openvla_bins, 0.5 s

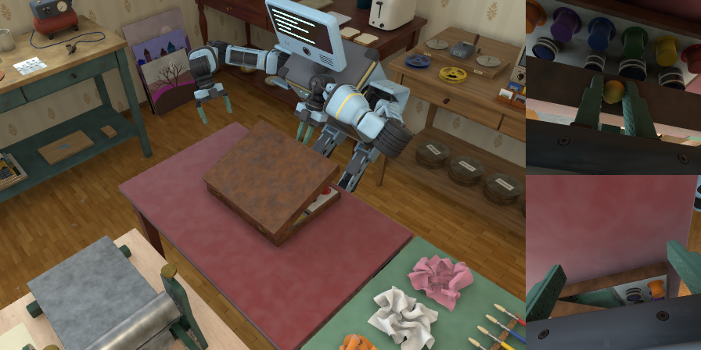R -187 -245 1768, 30 89 35, 79 -43 43, 110. L 143 -128 1549, -29 87 40, 68 48 -55, 22. Base. Camera 1126, -4 -74 -67

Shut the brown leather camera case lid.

128 128 128 128 128 128 254 136 143 150 135 132 123 34 128 128 128
